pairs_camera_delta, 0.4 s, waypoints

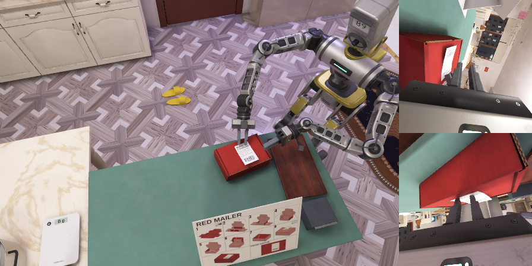R 216 49 1230, -2 99 15, 100 3 -5, 22. L 314 64 1151, -87 48 2, -25 -41 -88, 16. Base. Camera 1960, -3 -51 -86

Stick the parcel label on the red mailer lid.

R: position x=+1 y=+2 z=+5 rotation rx=+0.7 ry=+0.2 rz=-0.3 | L: position x=+16 y=-26 z=-28 rotation rx=+0.1 ry=+0.1 rz=-0.1 | base forward=+0 left=+0 turn_left=+0.0
